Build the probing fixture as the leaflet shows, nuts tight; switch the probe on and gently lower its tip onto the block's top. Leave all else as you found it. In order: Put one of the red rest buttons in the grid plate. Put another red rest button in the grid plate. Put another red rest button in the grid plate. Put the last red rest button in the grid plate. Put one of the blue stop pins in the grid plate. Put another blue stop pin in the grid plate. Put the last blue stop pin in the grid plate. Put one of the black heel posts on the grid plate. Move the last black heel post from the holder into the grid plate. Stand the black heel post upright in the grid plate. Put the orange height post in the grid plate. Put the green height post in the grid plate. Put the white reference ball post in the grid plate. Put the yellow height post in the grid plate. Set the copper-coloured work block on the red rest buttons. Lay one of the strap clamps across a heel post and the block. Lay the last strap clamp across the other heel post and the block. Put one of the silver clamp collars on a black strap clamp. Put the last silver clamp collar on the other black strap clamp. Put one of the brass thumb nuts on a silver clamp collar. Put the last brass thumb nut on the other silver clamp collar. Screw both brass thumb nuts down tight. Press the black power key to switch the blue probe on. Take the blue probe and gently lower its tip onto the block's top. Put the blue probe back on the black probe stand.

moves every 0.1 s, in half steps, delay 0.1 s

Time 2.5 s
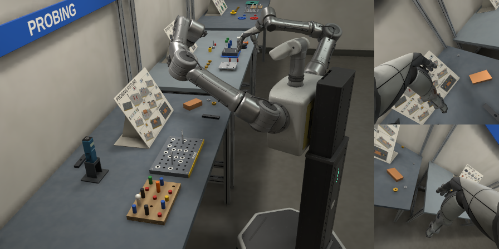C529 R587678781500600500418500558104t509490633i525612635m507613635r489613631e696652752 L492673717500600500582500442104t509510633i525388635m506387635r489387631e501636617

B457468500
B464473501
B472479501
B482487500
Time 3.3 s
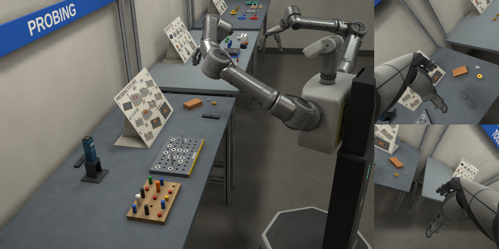C529 R613678781500600500418500558104t509490633i525612635m507613635r489613631e718651752 L517673718500600500582500442104t509510633i525388635m506387635r489387631e524636618

hold
hold
hold
hold
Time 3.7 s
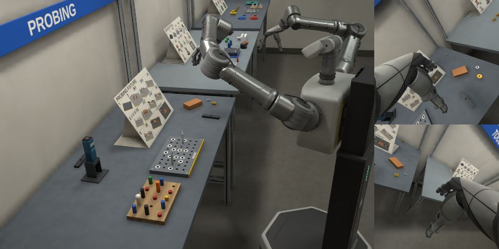C529 R613678781500600500418500558104t509490633i525612635m507613635r489613631e719652753 L518673718500600500582500442104t509510633i525388635m506387635r489387631e524636618

hold
Li499500500m500505500r500501500
L503496497i496500500m499530495r499519501
Li493500500m499557473r499551488
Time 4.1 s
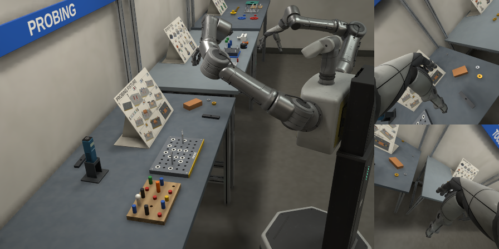C529 R613678781500600500418500558104t509490633i525612635m507613635r489613631e718652753 L518673718500600500582500442104t509510633i524387635m506391635r489388631e524636618

Li493500500m500556454r500566456
Lm501533453r501548446
Lm500511472r502519458
Lm501502489
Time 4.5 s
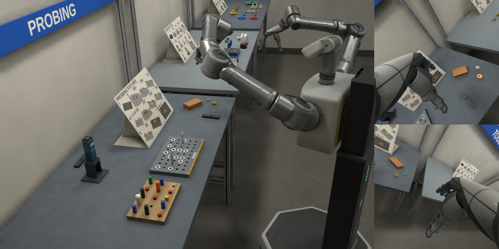C529 R613678781500600500418500558104t509490633i525612635m507613635r489613631e718652753 L518673718500600500582500442074t509510633i517388634m506452587r488457585e524636618

Lm500501496r501501493
Lr500499495
L501500496t500497500i499505501m500500499
L498502482500498500500t501495501
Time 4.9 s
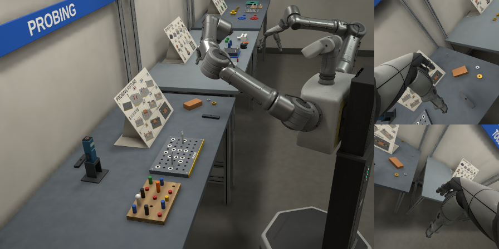C529 R613678781500600500418500558104t509490633i525612635m507613635r489613631e718652753 L518673718500600500582500442073t509510633i517388634m506453580r489457573e524636618

L491504462500496500500t500492502i500510503m500500499r500500499
L484510437500492500500t500499500i500502500m500499500
L479514419500488500500t500497500i500504500
L474516406500486500500t501495499i500505499
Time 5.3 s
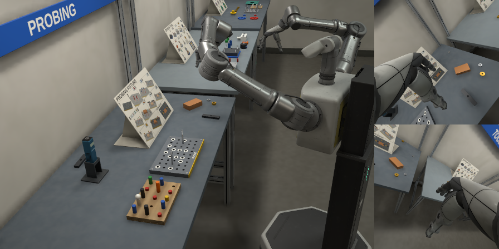C529 R613678781500600500418500558104t509490633i525612635m507613635r489613631e718652753 L515675708500600500584500446064t510504634i516396636m506453580r489457571e520636607

L472518399500486500500t501491500i500509500
L472520397499484499500t502490500i500510500m500501500
L472520394499484499500t502490500i500511500
L472522394499486499500t502490500i500511500
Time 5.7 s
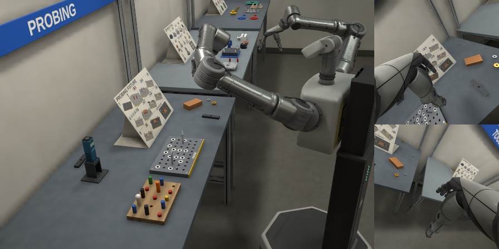C529 R613678781500600500418500558104t509490633i525612635m507613635r489613631e718652753 L509679687500600501590501456049t511494634i516406636m506453580r489457571e516638587

L471522395499486499500t502490500i500511500
L471520395499484499500t502490500i500511500
L472520394499484499500t502490500i500505500
L474520395499484499500t501492500i500506500
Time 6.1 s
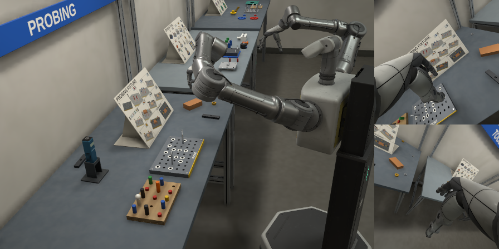C529 R613678781500600500418500558104t509490633i525612635m507613635r489613631e718652753 L503684664500600501594501467030t513482634i516420636m506453580r489457571e516641566

L471522395497484500500t501493500i500506500e518510414
L471522395497484500500t501493500
L472520397499486499500t501497500i500505500
L472520397499486499500t501497500
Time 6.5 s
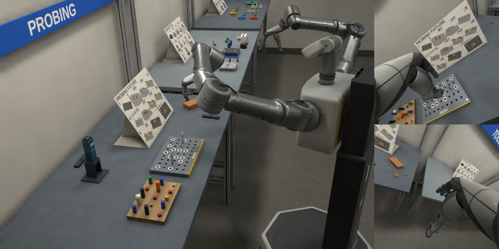C529 R613678781500600500418500558104t509490633i525612635m507613635r489613631e718652753 L497689642500600500598500478018t515473634i517425636m507454580r489457571e521645546

L472522397499484499500t500494499i501510498m500499498r500500498
L474522398500484500500t500499500i500500499m500499500r499500500
L474522398500486500500i499499500r500500501
L472522397497486500500r500500501
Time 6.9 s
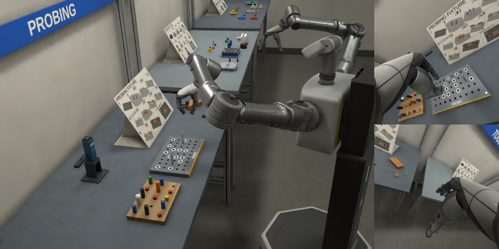C529 R613678781500600500418500558104t509490633i525612635m507613635r489613631e718652753 L490694619500600501599500489012t515470634i517430635m507453579r489457570e530649527

L472522397497484500500
L474522398500484500500
L474522398500484500500
L474522398500486500500
